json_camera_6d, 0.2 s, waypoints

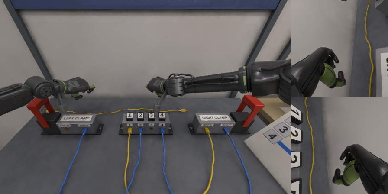R 55 -16 662, 17 34 93, -77 -54 34, 18, tips 17 23 106, 17 68 108, 6 43 74, -10 40 66, -22 39 59. L -310 -12 653, -16 34 93, -77 54 -33, 15, tips 17 -25 106, 17 -68 106, 6 -43 73, -10 -40 65, -21 -39 59. Base. Head 0 37. Camera 533, 0 -79 -61
{"right": {"position": [0.055, -0.016, 0.662], "rotation": [-0.609, 0.775, -0.169, -0.775, -0.535, 0.337], "gripper": 0.018, "thumb": [0.017, 0.023, 0.106], "index": [0.017, 0.068, 0.108], "middle": [0.006, 0.043, 0.074], "ring": [-0.010, 0.040, 0.066], "little": [-0.022, 0.039, 0.059]}, "left": {"position": [-0.310, -0.012, 0.653], "rotation": [0.611, 0.772, -0.173, -0.774, 0.538, -0.333], "gripper": 0.015, "thumb": [0.017, -0.025, 0.106], "index": [0.017, -0.068, 0.106], "middle": [0.006, -0.043, 0.073], "ring": [-0.010, -0.040, 0.065], "little": [-0.021, -0.039, 0.059]}, "base": [0.000, 0.000, 0.000], "head": [-0.001, 0.651]}

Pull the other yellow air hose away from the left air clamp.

{"right": {"position": [0.073, -0.017, 0.664], "rotation": [-0.717, 0.674, -0.177, -0.674, -0.607, 0.421], "gripper": 0.015, "thumb": [0.017, 0.026, 0.106], "index": [0.018, 0.066, 0.107], "middle": [0.006, 0.044, 0.074], "ring": [-0.010, 0.040, 0.066], "little": [-0.021, 0.039, 0.059]}, "left": {"position": [-0.314, -0.012, 0.654], "rotation": [0.716, 0.674, -0.182, -0.678, 0.609, -0.412], "gripper": 0.016, "thumb": [0.017, -0.025, 0.106], "index": [0.017, -0.067, 0.107], "middle": [0.006, -0.044, 0.074], "ring": [-0.010, -0.040, 0.066], "little": [-0.022, -0.039, 0.060]}, "base": [0.000, 0.000, 0.000], "head": [-0.002, 0.651]}
